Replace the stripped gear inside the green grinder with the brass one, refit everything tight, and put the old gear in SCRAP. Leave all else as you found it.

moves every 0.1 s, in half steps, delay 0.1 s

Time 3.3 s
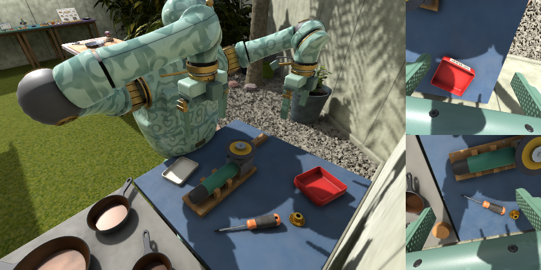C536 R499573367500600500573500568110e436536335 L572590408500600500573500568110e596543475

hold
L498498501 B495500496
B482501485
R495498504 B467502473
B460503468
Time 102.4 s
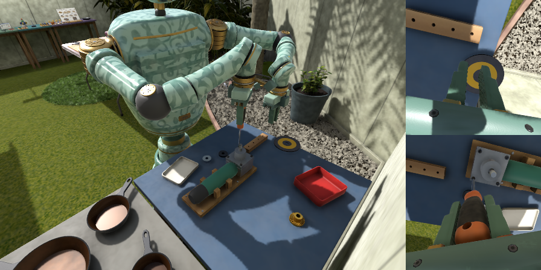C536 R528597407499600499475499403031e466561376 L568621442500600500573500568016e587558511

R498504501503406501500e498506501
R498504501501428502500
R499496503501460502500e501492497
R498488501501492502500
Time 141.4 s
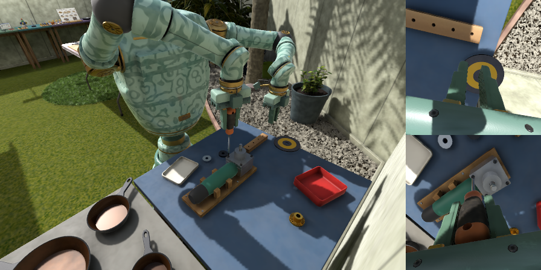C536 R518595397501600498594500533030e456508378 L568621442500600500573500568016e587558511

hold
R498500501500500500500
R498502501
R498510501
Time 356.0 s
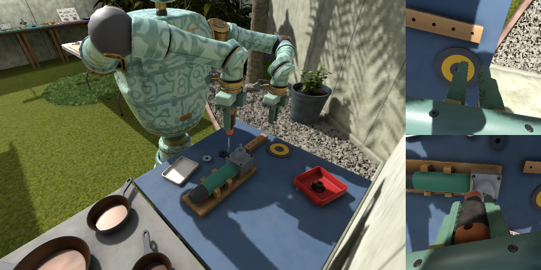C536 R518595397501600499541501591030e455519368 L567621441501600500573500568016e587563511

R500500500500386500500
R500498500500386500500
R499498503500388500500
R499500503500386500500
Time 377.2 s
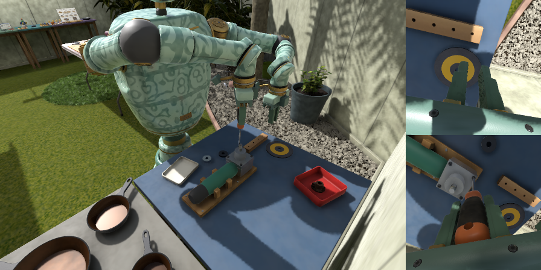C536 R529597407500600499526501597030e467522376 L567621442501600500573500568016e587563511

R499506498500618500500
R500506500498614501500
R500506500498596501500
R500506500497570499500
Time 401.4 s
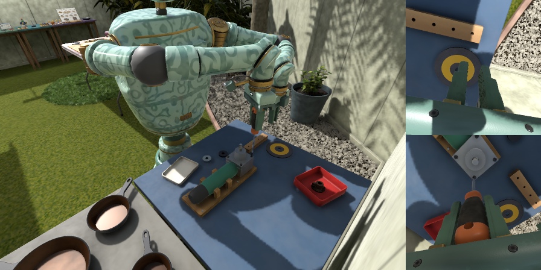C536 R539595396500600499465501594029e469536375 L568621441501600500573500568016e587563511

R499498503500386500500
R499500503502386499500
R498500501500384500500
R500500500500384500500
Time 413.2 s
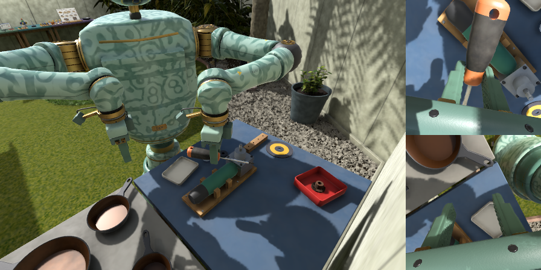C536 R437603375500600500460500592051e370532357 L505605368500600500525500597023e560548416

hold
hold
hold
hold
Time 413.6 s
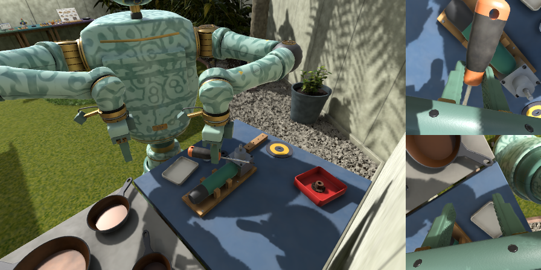C536 R438603375500600500459500591051e370532357 L505605369500600500525500597023e560548416

hold
hold
hold
L504504494500516500500
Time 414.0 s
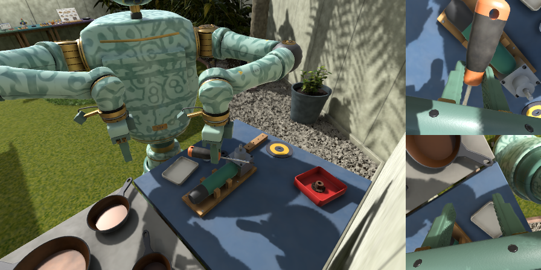C536 R438603375500600500459500591051e370532357 L505605369500600500525500597023e560548416

L510508488500536500500
L520514478500562500500
L525520469498586501500
L528524466498598501500
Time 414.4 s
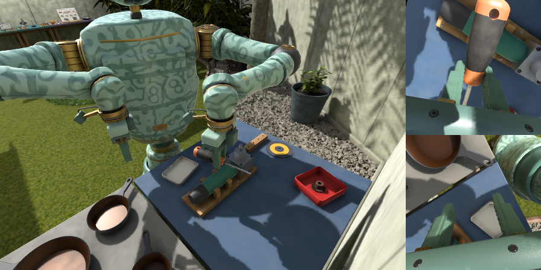C536 R438602375500600500459500591051e370532357 L509607365500600500558500582023e560551416

L530524465497600499500e489546498
L529524464497602499500
L531526463497604499500
L532524465497600499500
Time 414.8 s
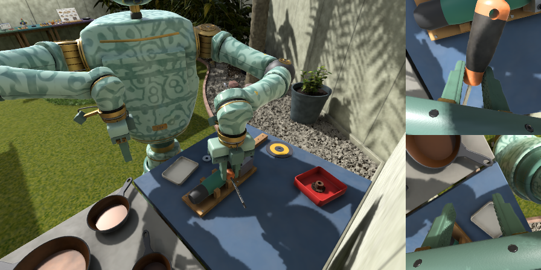C536 R438602375500600500459500591051e370532357 L515613357499600500598501518023e557561416

L529524464497602499500
L529524464497602499500
L529524464497604499500
L529524464497600499500
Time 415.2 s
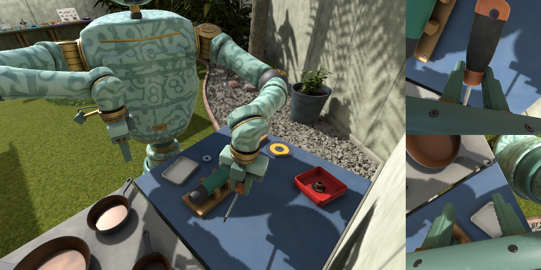C536 R438602375500600500459500591051e370532357 L522619349499600501583501444023e553568414

L529526464497598499500
L523532470496582500500
L518542479496564500500
L512550485497542499500
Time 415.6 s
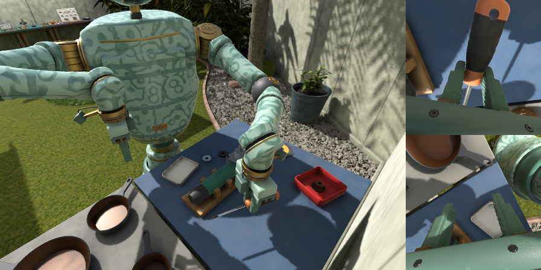C536 R438603375500600500459500591051e370532357 L528626342499600500529501404023e547573412

L505558492497522499500
L502560495497508499500
L499558498
L498542501
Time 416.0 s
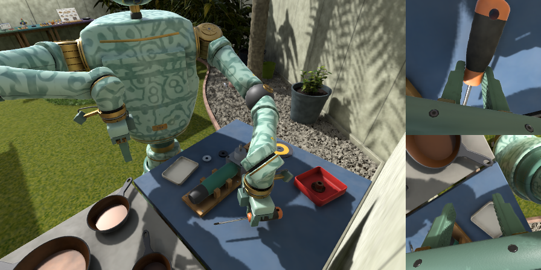C536 R438603375500600500459500591051e370532357 L529639340500600500514500401023e543578411

L498530501
L500518500
L500510500500500500500
hold
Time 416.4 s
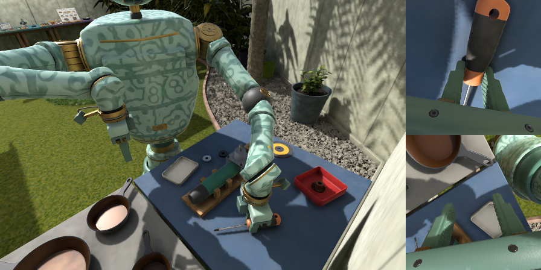C536 R438602375500600500459500591051e370532357 L529645340500600500514500401023e540581411

hold
hold
L501500502500500500518
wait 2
L498498501
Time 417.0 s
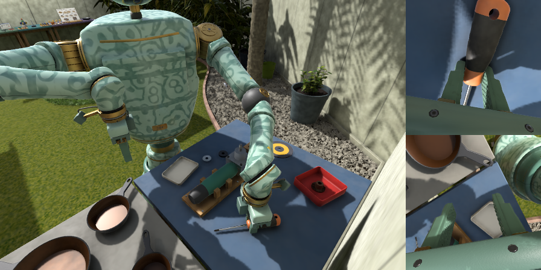C536 R438603375500600500459500591051e370532357 L529646340500600500514500401023e540581411

hold
hold
L500498500
hold
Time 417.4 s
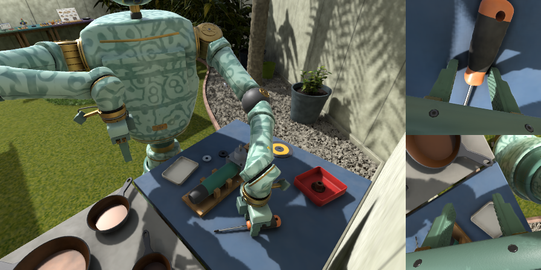C536 R438603375500600500459500591051e370532357 L529646340500600500514500401041e540581411

L500492500
L501478502
L499458503
L497436503
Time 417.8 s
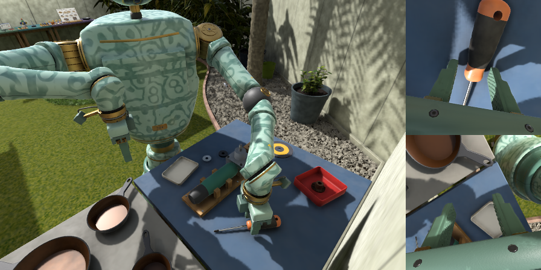C536 R438603375500600500459500591051e370532357 L529643340500600500514500401041e541581411

L495420508
L489412517
L485410523
L482408526
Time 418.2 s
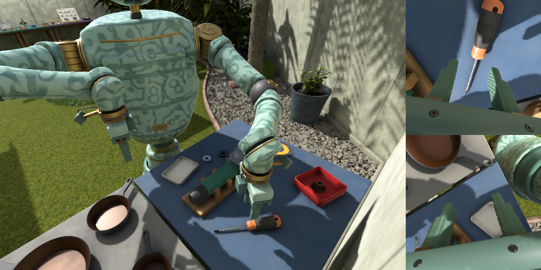C536 R438603375500600500459500591051e370532357 L528625343500600499514499401041e546575412

L483420523
L486440520
L490464514
L496484506
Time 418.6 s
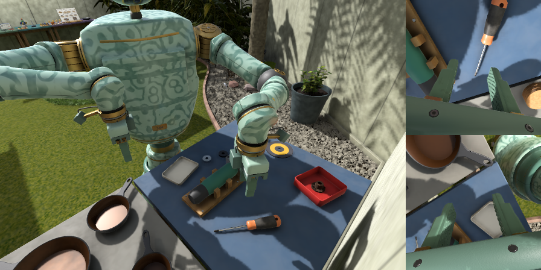C536 R438603375500600500459500591051e370532357 L524610347500600499514499401041e552567413

hold
hold
L500498500
B499502504
B498506517
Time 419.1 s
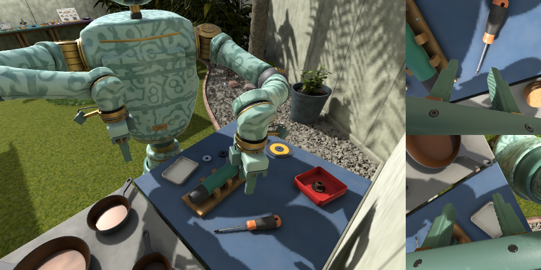C536 R438603375500600500459500591051e370532357 L524609347500600500514500401041e552566413

B496512533
B494518549
B492522559
B491524565
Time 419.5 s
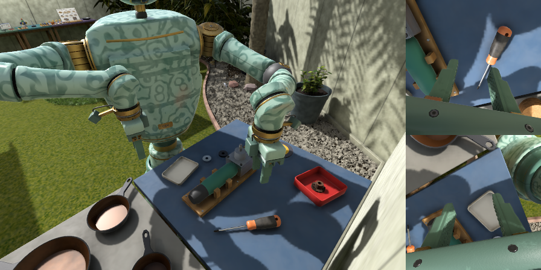C536 R450603378500600500451500587051e384532354 L538609358500600500523500403041e561566426

B491524564
B492521556
B493517547
B496511531
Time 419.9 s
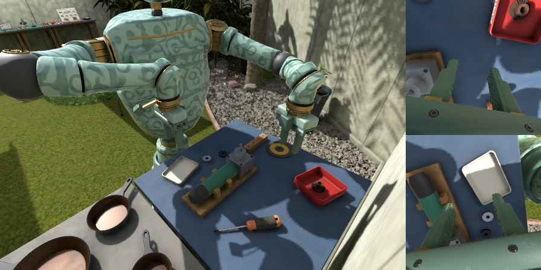C536 R475602389500600500435500576051e415532353 L566609387500600500541500409041e574566457

B498505514
hold
hold
hold
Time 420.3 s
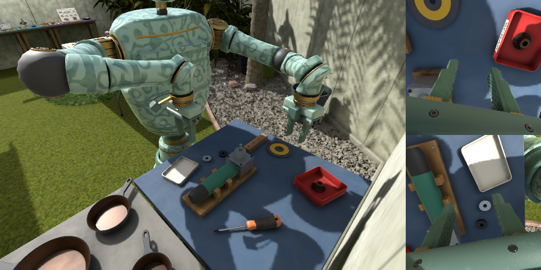C536 R482603393500600500431500573051e424532354 L572609396500600499547500412041e577566467

hold
hold
hold
hold
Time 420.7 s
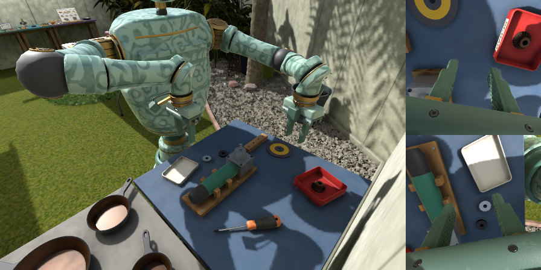C536 R482602393500600500431500573051e423532354 L572609396500600500546500411041e577566467

hold
hold
R510512509 L498506507500488500478
R522526520 L499514515500470500500
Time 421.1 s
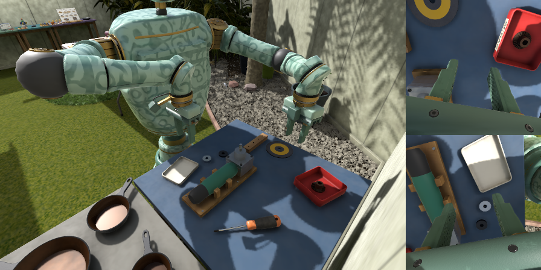C536 R482603393500600500431500573051e423532354 L572609396500600500548500412040e577566467

R541540536 L500524530500446500500
R559552551 L498530541500426500500
R569558560 L498532548501412502500
R575560564 L497532550501404502500
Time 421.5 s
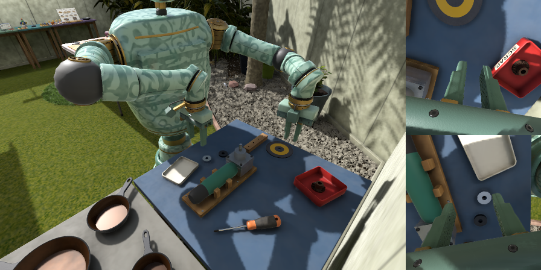C536 R493613402499600500431500573051e437537356 L572615403500600499582499442019e580567473

R576560566 L498532552500400500500
R572560563501502497500 L498534552501402502500
R563560555 L498534552501402502500e509508548
R553560544 L497534550503404501500
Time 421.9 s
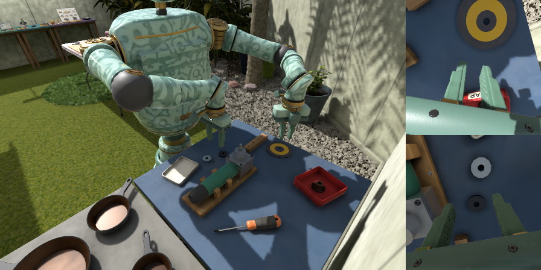C536 R509627415499600500432500573051e458547366 L572622414500600499599500514019e583567484

R531556527 L497532544501418502500
R513552512 L497532533500436500500
R503538503 L499532520500460500500
R500520500 L498530507500484500500
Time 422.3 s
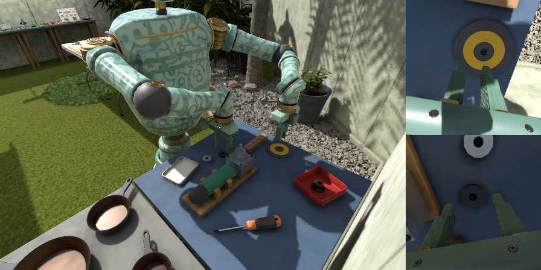C536 R515639420500600500432500573051e466558373 L571630423501600500576500565019e585569493

R500508500 L499522503
L499512503
L500504500500500500500
R498500501
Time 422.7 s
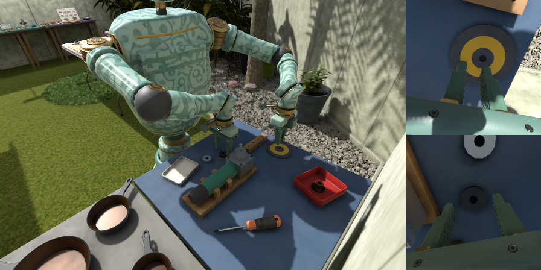C536 R515640420500600500432500573051e466560374 L571634423501600500573500568019e584571494

hold
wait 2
R500500500
R500510500
R499520503
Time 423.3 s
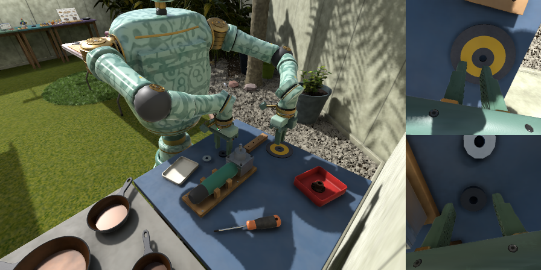C536 R515641420500600500432500573051e466560374 L571634423501600500573500568019e584571494

R499522503
R500518500
hold
hold
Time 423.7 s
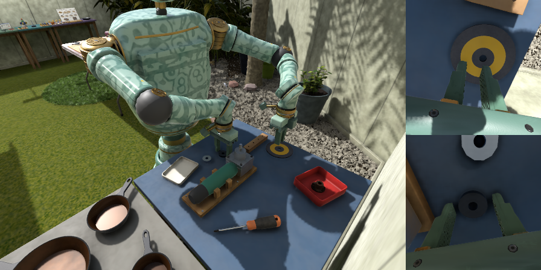C536 R515645420500600500432500573051e466563374 L571634423501600500573500568019e584571494

R500500500500500500460
R500500500500500500460
R498498501500500500460
R498498501500500500490
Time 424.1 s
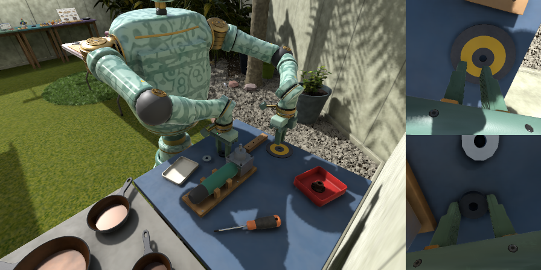C536 R515645420500600500432500573037e466563375 L571634423501600500573500568019e584571494

R500500500500500500490
R500500500500500500490
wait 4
R500484500
R500466500
R498448501
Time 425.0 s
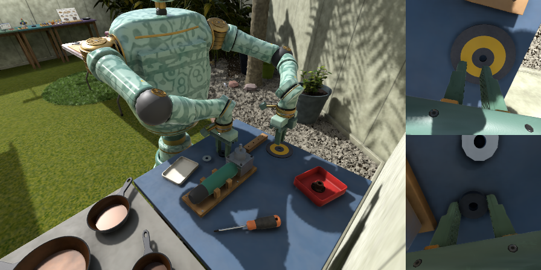C536 R515644420500600500432500573037e466562374 L571634423501600500573500568019e584571494

R500434500
R500428500
R499428498
R505432490
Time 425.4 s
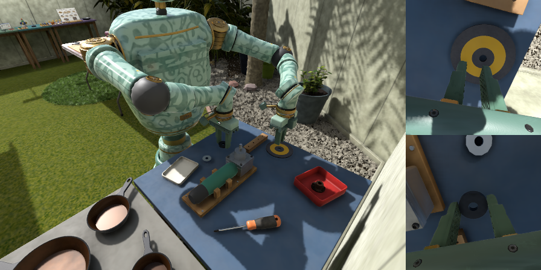C536 R515631420500600500432500573037e466553372 L571634423501600500573500568019e584571494

R513434478
R523440459
R533448439
R539464428
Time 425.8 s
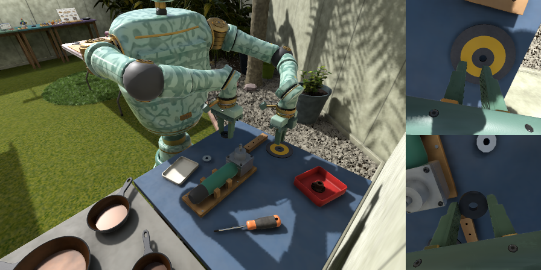C536 R518616415500600500432500573037e464543370 L571634423501600500573500568019e584571494

R541482425
R535492438
R526496454497500499500
R512498476
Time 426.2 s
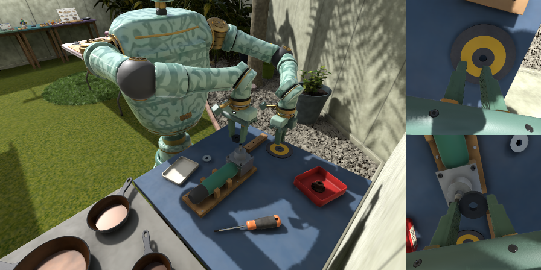C536 R526611400500600501432499573037e462542369 L571634423501600500573500568019e584571494

R504500492
R502502499
R500504500
hold
